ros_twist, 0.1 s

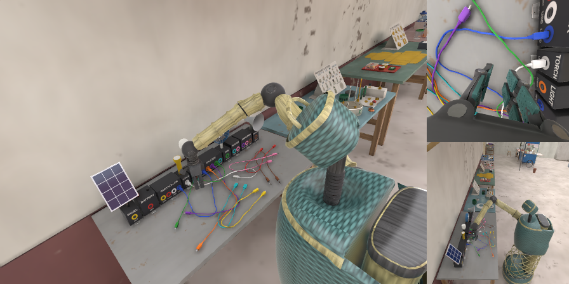R 750 11 88, 0 -1 -100, 91 -41 1, 31. Base. Camera -154 532 976, 68 -51 -52, -66 -74 -14

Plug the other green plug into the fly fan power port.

twist: {linear: {x: -0.071, y: 0.236, z: -0.002}, angular: {x: 0.07, y: -0.03, z: 1.42}}
gripper: {position: 0.031}
cmd_vel: {linear: {x: 0.000, y: 0.000}, angular: {z: 0.00}}
